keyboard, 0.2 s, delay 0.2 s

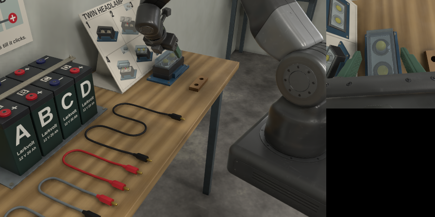R 20 493 1117, 31 75 59, 89 0 -46, 77. Base. Camera 585, 0 56 83, 100 0 0

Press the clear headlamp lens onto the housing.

> a14 r28 s26
